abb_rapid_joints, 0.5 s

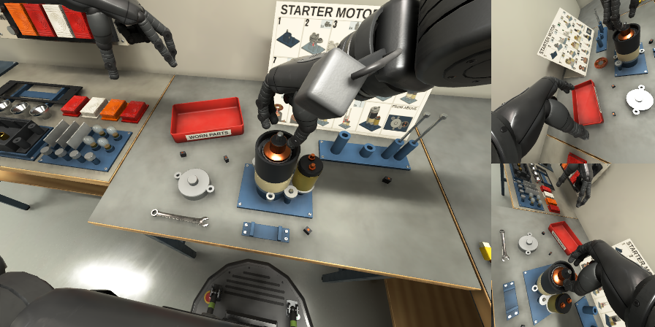R joints 131 36 -89 129 92 -62 56, 355 3 1040, 2 7 -100, 70 71 6, 37, tips 15 21 124, 24 72 126, 6 73 125, -10 41 64, -22 40 58. L joints 133 68 -99 101 120 -75 -19, 458 277 1064, 0 -1 -100, -57 82 0, 95, tips 15 8 124, 24 -101 126, 7 -102 125, -10 -40 66, -22 -39 60. Torso joints 198. Base. Camera 138 15 1268, 53 12 -84, 17 -98 -2
T_ROB_R: MoveAbsJ [131.1,36.0,-89.2,128.6,91.8,-61.7,56.2], vmax, fine, tool0;
T_ROB_R: g_MoveTo 36.7;
T_ROB_R: Set_thumb [14.9,20.7,124.4];
T_ROB_R: Set_index [23.8,72.0,125.6];
T_ROB_R: Set_middle [6.1,72.8,125.3];
T_ROB_R: Set_ring [-9.8,41.0,64.0];
T_ROB_R: Set_little [-21.8,39.5,58.1];
T_ROB_L: MoveAbsJ [132.8,67.8,-98.7,100.9,120.3,-75.2,-19.4], vmax, fine, tool0;
T_ROB_L: g_MoveTo 94.8;
T_ROB_L: Set_thumb [14.8,8.1,124.2];
T_ROB_L: Set_index [24.1,-101.5,125.7];
T_ROB_L: Set_middle [6.6,-101.9,125.4];
T_ROB_L: Set_ring [-10.0,-40.3,66.0];
T_ROB_L: Set_little [-21.5,-38.9,59.8];
Set_torso [197.6];
Set_base [0.0,0.0,0.0];

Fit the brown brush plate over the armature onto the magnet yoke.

T_ROB_R: MoveAbsJ [132.4,36.0,-88.5,127.1,94.2,-62.2,54.7], vmax, fine, tool0;
T_ROB_R: g_MoveTo 36.9;
T_ROB_R: Set_thumb [15.0,20.8,124.4];
T_ROB_R: Set_index [23.8,71.9,125.6];
T_ROB_R: Set_middle [6.0,72.7,125.3];
T_ROB_R: Set_ring [-9.7,39.9,65.7];
T_ROB_R: Set_little [-20.8,39.5,59.1];
T_ROB_L: MoveAbsJ [132.7,67.7,-98.7,100.9,120.3,-75.2,-19.5], vmax, fine, tool0;
T_ROB_L: g_MoveTo 95.0;
T_ROB_L: Set_thumb [14.8,8.2,124.4];
T_ROB_L: Set_index [24.1,-102.1,125.7];
T_ROB_L: Set_middle [6.6,-102.0,125.4];
T_ROB_L: Set_little [-21.1,-39.4,59.5];
